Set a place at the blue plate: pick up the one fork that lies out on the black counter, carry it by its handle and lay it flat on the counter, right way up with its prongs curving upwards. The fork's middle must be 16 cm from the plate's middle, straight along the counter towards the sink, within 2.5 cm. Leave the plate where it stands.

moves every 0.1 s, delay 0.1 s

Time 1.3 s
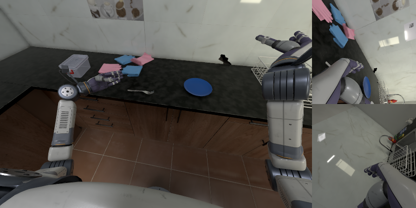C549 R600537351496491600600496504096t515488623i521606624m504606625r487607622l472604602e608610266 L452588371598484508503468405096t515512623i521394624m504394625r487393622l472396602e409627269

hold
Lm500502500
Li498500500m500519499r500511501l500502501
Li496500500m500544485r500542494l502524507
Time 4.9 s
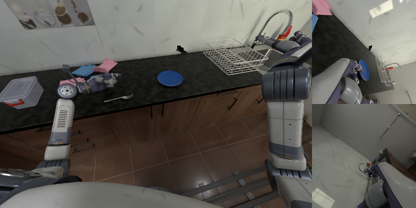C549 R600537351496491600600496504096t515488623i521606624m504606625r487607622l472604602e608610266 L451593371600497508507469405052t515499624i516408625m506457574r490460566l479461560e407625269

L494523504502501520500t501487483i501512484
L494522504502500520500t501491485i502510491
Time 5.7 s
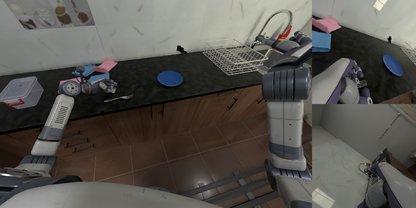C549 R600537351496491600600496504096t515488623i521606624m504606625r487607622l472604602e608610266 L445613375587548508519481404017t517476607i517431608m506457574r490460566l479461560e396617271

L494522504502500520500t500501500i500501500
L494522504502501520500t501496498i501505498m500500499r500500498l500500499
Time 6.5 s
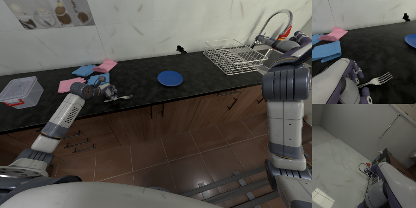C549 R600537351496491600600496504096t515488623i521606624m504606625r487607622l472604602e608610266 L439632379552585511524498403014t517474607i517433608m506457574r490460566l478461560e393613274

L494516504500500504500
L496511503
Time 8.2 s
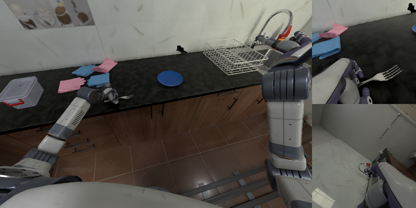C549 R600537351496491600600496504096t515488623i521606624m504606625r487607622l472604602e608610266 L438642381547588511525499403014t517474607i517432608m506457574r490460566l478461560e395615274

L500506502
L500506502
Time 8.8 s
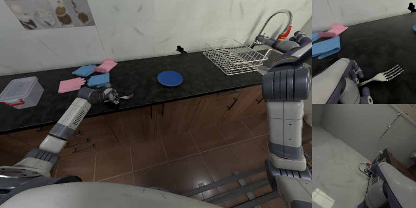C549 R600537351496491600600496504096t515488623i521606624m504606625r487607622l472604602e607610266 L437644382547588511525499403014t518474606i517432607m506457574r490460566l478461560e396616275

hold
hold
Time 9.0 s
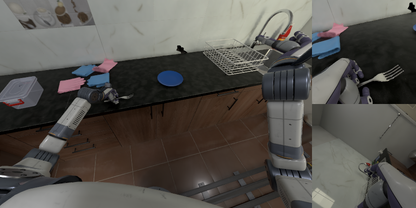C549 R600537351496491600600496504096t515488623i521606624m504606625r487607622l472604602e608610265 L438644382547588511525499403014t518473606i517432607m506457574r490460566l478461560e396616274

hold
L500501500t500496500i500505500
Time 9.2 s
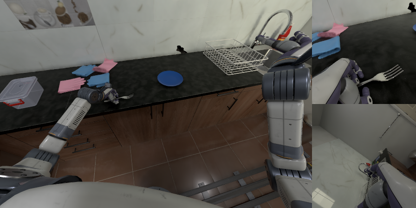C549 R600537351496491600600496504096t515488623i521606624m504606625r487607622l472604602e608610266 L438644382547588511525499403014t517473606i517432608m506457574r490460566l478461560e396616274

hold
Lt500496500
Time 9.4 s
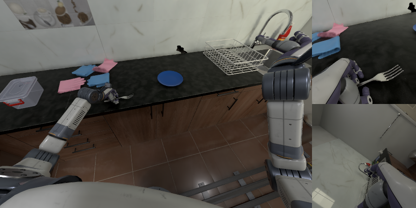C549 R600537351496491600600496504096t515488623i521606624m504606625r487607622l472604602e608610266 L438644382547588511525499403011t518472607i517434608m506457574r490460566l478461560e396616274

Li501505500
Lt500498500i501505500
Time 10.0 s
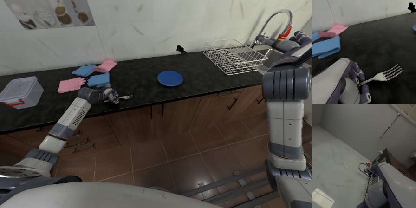C549 R600537351496491600600496504096t515488623i521606624m504606625r487607622l472604602e608610266 L438644382547588511525499403003t518468606i519441608m506457574r490460566l478461560e396616274

Lt500497500i501505500
Lt500497500i500502500
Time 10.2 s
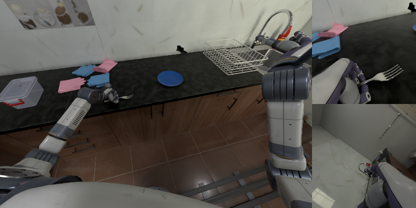C549 R600537351496491600600496504096t515488623i521606624m504606625r487607622l472604602e608610266 L438644382547588511525499403000t518466607i519445608m506457574r490460566l478461560e396616274

Lt500500499i500502499m500499500r500500499l501500499
Lt500497497i500503497m500500498r500500497l501500498
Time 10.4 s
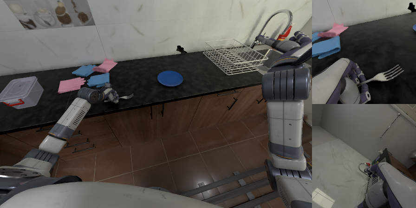C549 R600537351496491600600496504096t515488623i521606624m504606625r487607622l472604602e608610266 L438644382547588511525499403000t518465607i519445609m506457574r490460566l478461560e396616274

Lt500496497i501505496m500500497l501500497
Lt500497498i500503498m500500497r500500497
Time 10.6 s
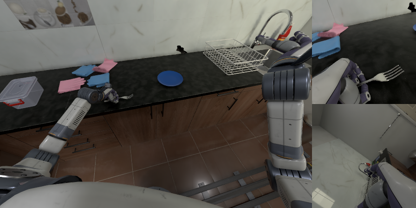C549 R600537351496491600600496504096t515488623i521606624m504606625r487607622l472604602e608610266 L438644382547588511525499403000t518465606i519446607m506457573r490460565l479461558e396616274

Lt500498500i500502500m500500497r500500497l500500497
Lm500500497r500500497
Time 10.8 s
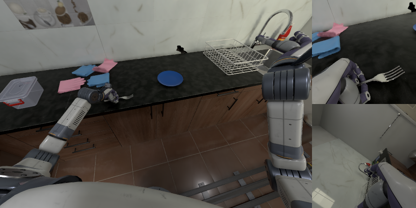C549 R600537351496491600600496504096t515488623i521606624m504606625r487607622l472604602e608610266 L438644382547588511525499403000t518465605i519446607m506457572r490460563l479461557e396616274

Lm500500497l500499498
Lm500500497r500499498
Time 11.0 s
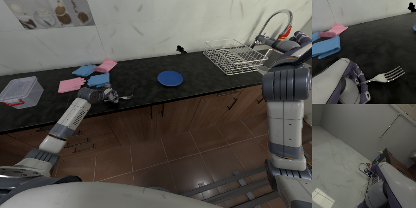C549 R600537351496491600600496504096t515488623i521606624m504606625r487607622l472604602e608610266 L438644382547588511525499403000t517465606i519446608m506457570r490460562l479461555e396616274

hold
L500498500
L500495500
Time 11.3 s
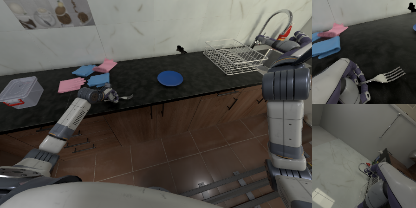C549 R600537351496491600600496504096t515488623i521606624m504606625r487607622l472604602e608610266 L438644382547588511525499403000t517465606i519446608m506457567r490459560l479460554e396616274

L501489502501497499500
L502484504501493499500t501497499i501503499
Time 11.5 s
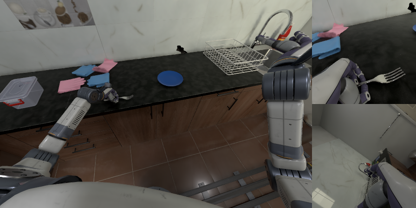C549 R600537351496491600600496504096t515488623i521606624m504606625r487607622l472604602e608610266 L438643382547588511525499403000t517465606i519446608m506457567r490459560l479460554e396615274

L504481507501488499500
L506480510500484500500
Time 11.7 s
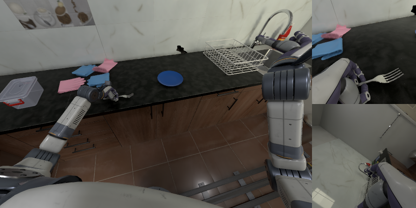C549 R600537351496491600600496504096t515488623i521606624m504606625r487607622l472604602e608610266 L438639383547587515531500405000t518465606i519446608m506457567r490459560l479460554e396616275

L506483512501482500500
L507486512501481500500
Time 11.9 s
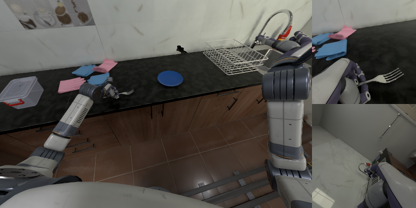C549 R600537351496491600600496504096t515488623i521606624m504606625r487607622l472604602e608610266 L439635385545587520541500409000t518465606i519446608m506457567r490459560l479460554e399617277

L506491512501481499500
L506493512501481499500
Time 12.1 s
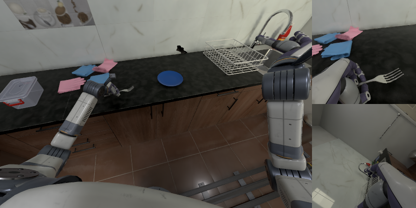C549 R600537351496491600600496504096t515488623i521606624m504606625r487607622l472604602e608610266 L440633388542587527553500415000t518465606i519446608m506457567r490459560l479460554e403619279

L506497512501481500500
L507499512501481500500
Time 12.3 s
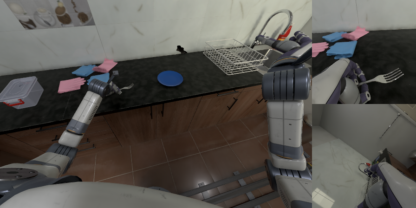C549 R600537351496491600600496504096t515488623i521606624m504606625r487607622l472604602e608610266 L441632390539586533564500423000t518465606i519446608m506457567r490459560l479460554e409621282

L507500511501481500500
L507500512501481499500
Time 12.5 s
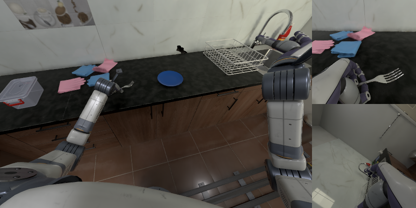C549 R600537351496491600600496504096t515488623i521606624m504606625r487607622l472604602e608610266 L442632393535586538573501432000t518465606i519446609m506457567r490459560l479460554e414622284

L507500512501481499500
L507500512501481500500
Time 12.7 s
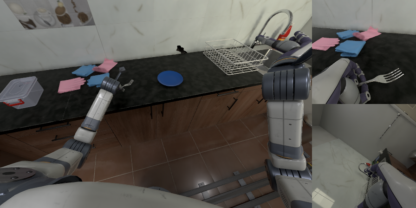C549 R600537351496491600600496504096t515488623i521606624m504606625r487607622l472604602e608610266 L443632395531585542579501439000t518465606i519446609m506457567r490459560l479460554e420623287

L507500512501481500500
L507501512501481500500i500504498m500499500e526495518
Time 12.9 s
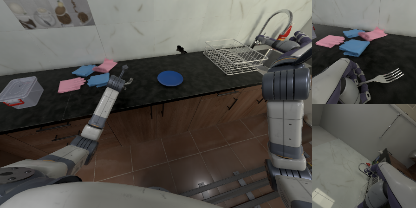C549 R600537351496491600600496504096t515488623i521606624m504606625r487607622l472604602e608610266 L444632398524585547588501453000t518465606i519446609m506457567r490459560l479460554e426623290

L507500512501481499500
L507500513501481499500
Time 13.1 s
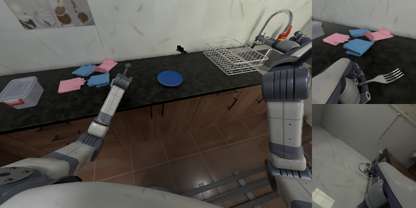C549 R600537351496491600600496504096t515488623i521606624m504606625r487607622l472604602e607610266 L445632401518585550594501465000t518465606i519446608m506456567r490459560l479460554e431622294

L507500513501481500500e524487520
L507500513501481500500e519483522
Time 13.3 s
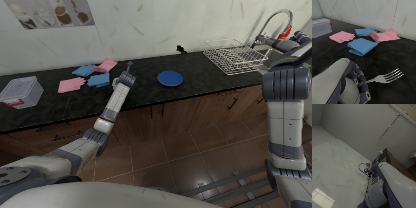C549 R600537351496491600600496504096t515488623i521606624m504606625r487607622l472604602e608610266 L446632403514584552597500474000t518465606i519446608m506456567r490459560l479460554e437621298

L506499513501481500500e519480523
L507500512501481499500e524480522
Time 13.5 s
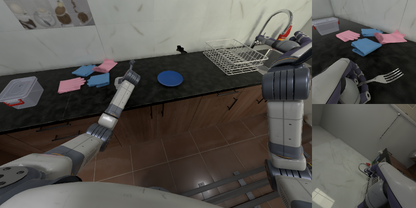C549 R600537351496491600600496504096t515488623i521606624m504606625r487607622l472604602e607610266 L448632406505584555600500491000t518465606i519446608m506456567r490459560l479460554e441618302

L507500513501481499500e527478522
L507500513501481499500
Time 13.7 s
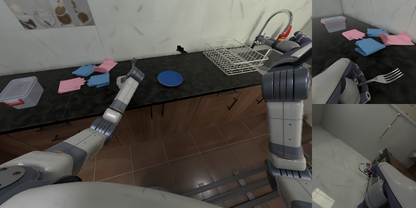C549 R600537351496491600600496504096t515488623i521606624m504606625r487607622l472604602e608610266 L449632408498583555600500504000t518465606i519446608m506456567r490459560l479460554e445614306

L506500511501484500500r500499500
L505500508500488500500
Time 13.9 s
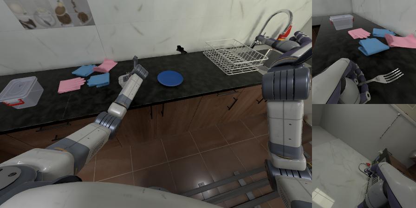C549 R600537351496491600600496504096t515488623i521606624m504606625r487607622l472604602e607610266 L450632411491583555599499517000t518465606i519446608m506456567r490459560l479460554e451609311

L503500504500493500500
L501499502
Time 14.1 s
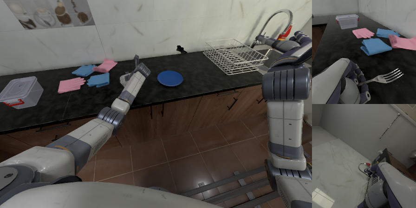C549 R600537351496491600600496504096t515488623i521606624m504606625r487607622l472604602e607610266 L450632412487583555597499524000t518465606i519446608m506456567r490458560l479460554e455604314

hold
hold
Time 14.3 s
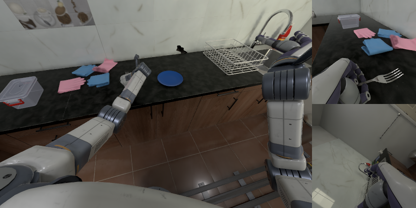C549 R600537351496491600600496504096t515488623i521606624m504606625r487607622l472604602e608610266 L451632413486583554597499525000t518465606i519446608m506456567r490458560l479460554e456603315

hold
B500499500
B502495500
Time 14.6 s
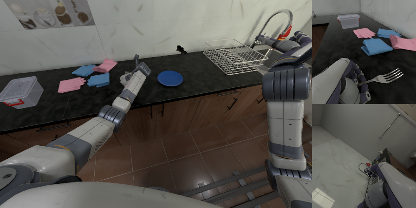C549 R600537351496491600600496504096t515488623i521606624m504606625r487607622l472604602e608610266 L451632413487583554597499525000t518465606i519446608m506456567r490458560l479460554e456603315

B506488500
B510478500
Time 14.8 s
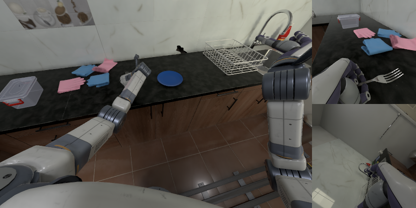C549 R600537351496491600600496504096t515488623i521606624m504606625r487607622l472604602e608610266 L451632413487583555597499525000t518465606i519446608m506456567r490458560l479460554e456603315

B514470500
B518462500
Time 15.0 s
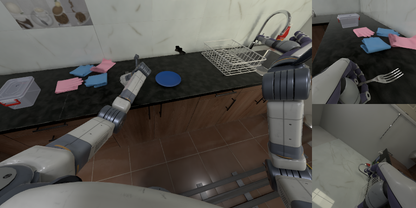C549 R600537351496491600600496504096t515488623i521606624m504606625r487607622l472604602e607610265 L451632413487583554597499525000t518465606i519446608m506456567r490458560l479460554e455603315

B520456501
B523450501
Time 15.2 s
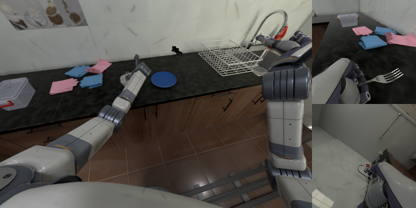C549 R600537351496491600600496504096t515488623i521606624m504606625r487607622l472604602e605610265 L451632413487583554597499525000t518465606i519446608m506456567r490458560l479460554e454603314

B526445501
B528440500
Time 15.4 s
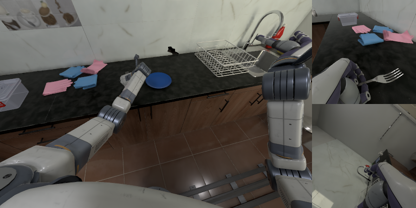C549 R600537351496491600600496504096t515488623i521606624m504606625r487607622l472604602e605610265 L451632413487583555597499525000t518465606i519446608m506456567r490458560l479460554e453603314

B529437500
B530434500
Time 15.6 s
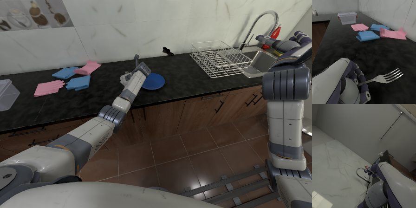C549 R600537351496492600600496504096t515488623i521606624m504606625r487607622l472604602e604610265 L451632413487583554597499525000t518465606i519446608m506456567r490458560l479460554e453603314

B531433501
B531433501
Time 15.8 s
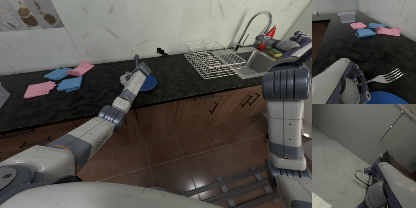C549 R600537351496491600600496504096t515488623i521606624m504606625r487607622l472604602e604610265 L451632413487583554597499525000t518465606i519446608m506456567r490458560l479460554e452603314

B530434500
B529436500
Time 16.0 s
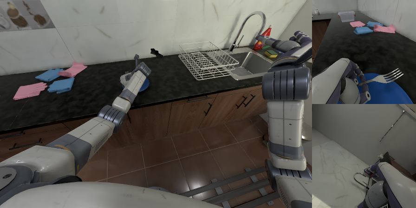C549 R600537351496492600600496504096t515488623i521606624m504606625r487607622l472604602e604610265 L450632413487583554597499525000t518465606i519446608m506456567r490458560l479460554e452603314

B528439500
B526443501
